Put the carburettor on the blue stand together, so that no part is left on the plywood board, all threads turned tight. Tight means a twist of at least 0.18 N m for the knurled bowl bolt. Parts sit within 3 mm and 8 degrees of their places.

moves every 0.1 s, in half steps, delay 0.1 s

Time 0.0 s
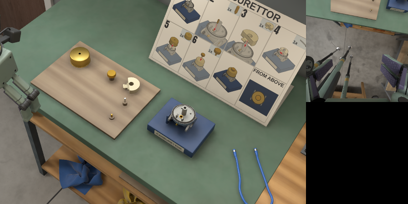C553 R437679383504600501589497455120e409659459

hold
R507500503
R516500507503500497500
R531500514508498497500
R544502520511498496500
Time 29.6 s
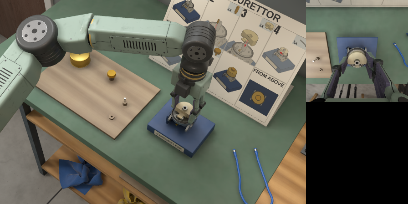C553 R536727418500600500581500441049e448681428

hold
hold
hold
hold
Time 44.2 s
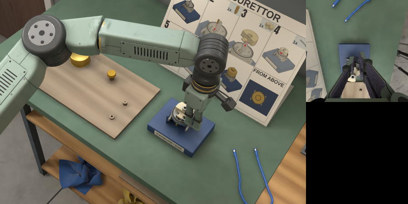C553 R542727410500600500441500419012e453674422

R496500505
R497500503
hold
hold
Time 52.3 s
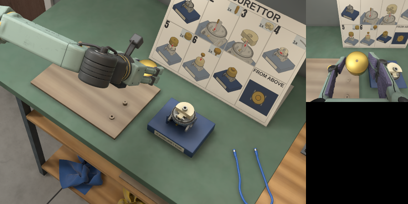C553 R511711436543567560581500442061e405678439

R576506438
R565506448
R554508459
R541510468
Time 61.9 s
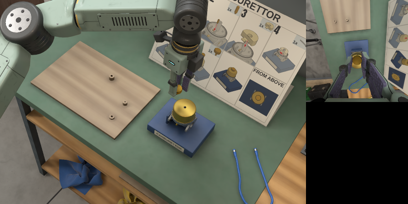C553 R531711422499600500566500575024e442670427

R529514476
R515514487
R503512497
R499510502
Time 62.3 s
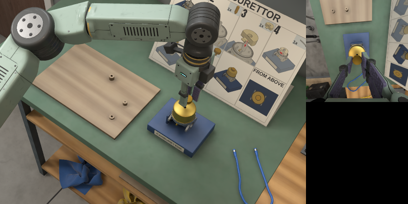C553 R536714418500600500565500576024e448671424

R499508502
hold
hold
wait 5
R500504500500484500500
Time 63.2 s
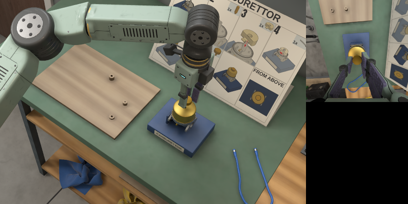C553 R536715418500600500565500576024e448672425

R500508500500470500500
R500510500500480500500
R498508499
R498508499
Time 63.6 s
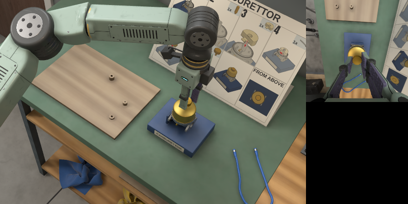C553 R536716418500600500553500585024e447672425

R500506500
R500504500
hold
R500500500500498500500
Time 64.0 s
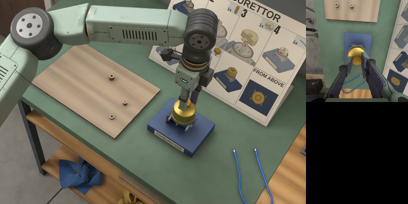C553 R536718418500600500554500584024e447672425

hold
hold
R500502500
R500506500
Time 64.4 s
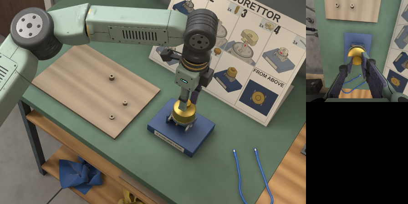C553 R536718418500600500553500585024e447672425

R500508500
R500506500500508500500
R500502500500550500500
R500502500500594500500
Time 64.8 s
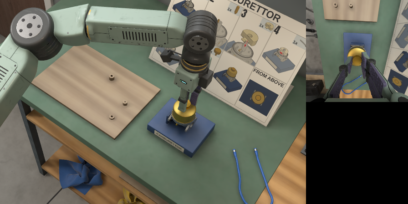C553 R536719418500600500559500581024e447673425

R500502500500614500500
R500502500500616500500e507526508
R500502500500616500500
R500502500500618500500
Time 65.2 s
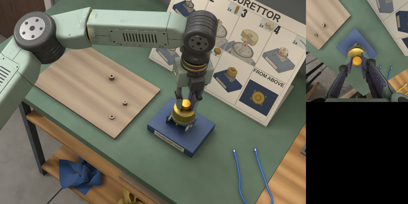C553 R536719418500600500600500509024e448677427

R500502500500618500500
R500502500500616500500
R500502500500618500500
R501502498500618500500
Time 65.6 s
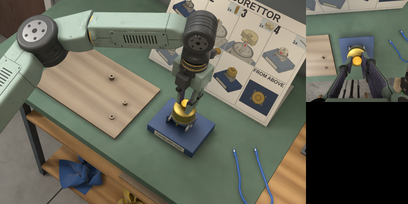C553 R536719418500600500569500428024e449680428

R501502498500616500500
R500502500499616502500e501498498
R500502500499618502500
R500502500500618500500
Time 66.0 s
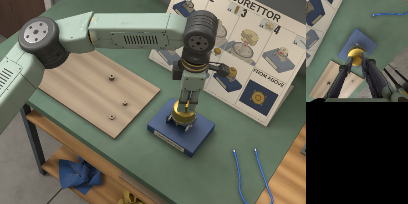C553 R536719418500600500487500401024e449682428

R498502499500616500500
R498502499500618500500e499502502
R498502499500616500500e498490499
R500502500500614500500
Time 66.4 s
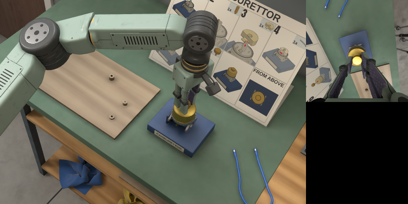C553 R536719418500600500415500448024e449683428

R500502500500618500500
R500502500500616500500
R500502500500616500500e498492499
R500502500500616500500e496488498
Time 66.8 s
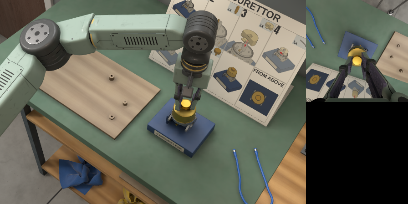C553 R536719418500600500406500534024e450684428

R500502500500616500500
R499502502500608500500
R500502500500566500500
R500502500500524500500
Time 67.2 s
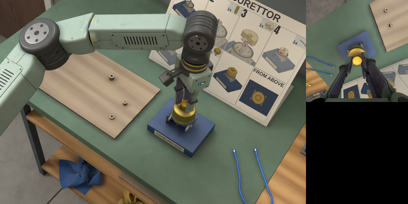C553 R536719418500600500460500592024e449683428

hold
hold
R500502500500498500510
R500502500500494500500
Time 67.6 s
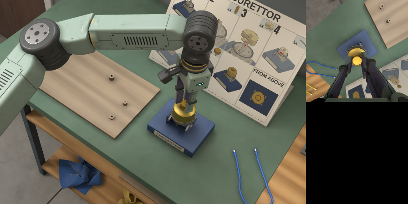C553 R536719418500600500465500594024e450684428

R500502500500476500500
R499500502500452500500
R500498500500420500500
R500498500500394500500
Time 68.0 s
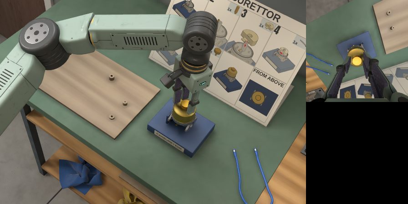C553 R536720418500600500441500581034e449683428

R500500500500386500500
R500502500500382500500
R500500500500382500500
R500498500500382500500
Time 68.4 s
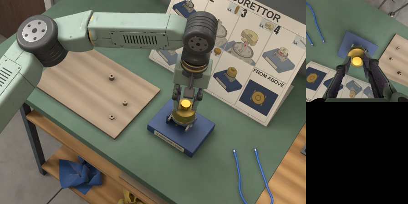C553 R536720418500600500400500506034e449680428

R500500500500384500500
R500500500500380500500
R500500500500384500500
R500500500500382500500
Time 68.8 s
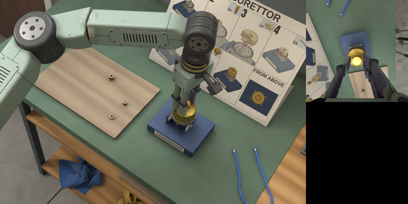C553 R536720418500600500433500426034e448677427

R500500500500382500500
R500500500500384500500
R500498500500386500500e497488497
R500500500500384500500e498496499
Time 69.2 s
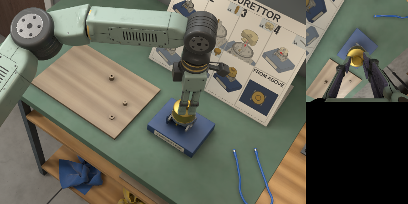C553 R536720418500600500516500401034e447672425

R499500502500382500500
R500500500500380500500e499504502
R500498500500382500500
R500502500500382500500e502502501
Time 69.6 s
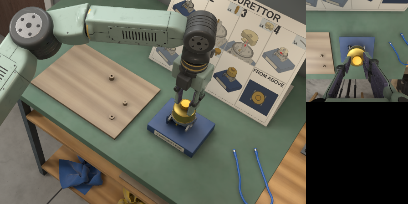C553 R536719418500600500587500451034e447672425

R500500500502382501500e502504501
R500500500500384500500
R500500500500384500500e500500500
R500500500500386500500e502504501
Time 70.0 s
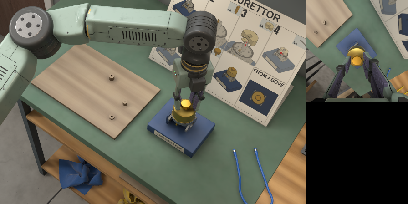C553 R536719418500600500593500538034e446671425

R500500500500410500500
R500500500500436500483
R500500500500468500500
R500500500500498500500
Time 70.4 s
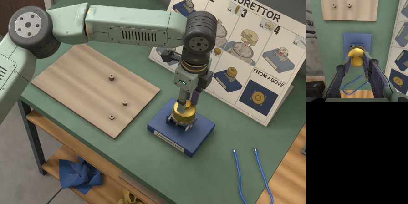C553 R536720418500600500555500584032e446671424

R500500500500548500500
R500500500500594500500
R500500500500612500500
R500500500500616500500
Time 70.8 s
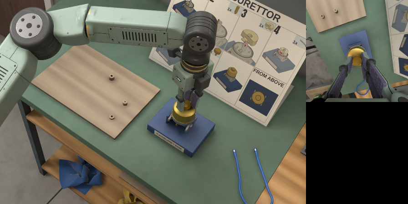C553 R536720418500600500586500551024e447672425

R500500500500618500500
R500500500500616500500
R500500500500616500500
R500500500500616500500
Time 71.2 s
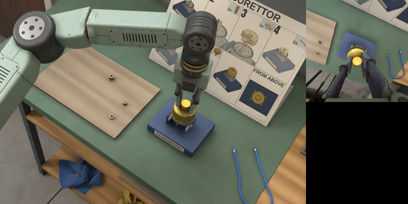C553 R536720418500600500594500465024e447676427

R500500500500618500504
R500500500500620500500
R500500500500618500500
R500500500500618500500
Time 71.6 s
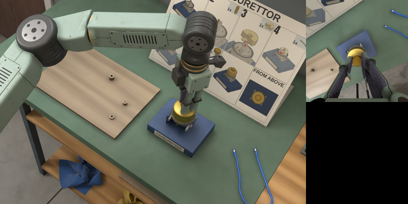C553 R536720418500600500531500405024e448680428

R500500500500618500500
R500500500500616500500
R500500500500618500500e503498499
R500500500500616500500
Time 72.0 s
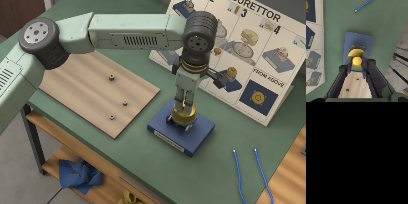C553 R536720418500600500445500416024e449683428

R498500499500616500500
R498500499500616500500
R500500500500618500500e496490498
R500500500500618500500
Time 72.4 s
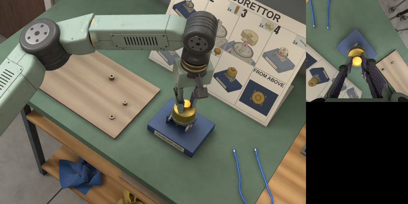C553 R536720418500600500401500489024e449684428

R500500500500618500500
R500500500500618500500
R500500500500618500500
R500500500500606500500
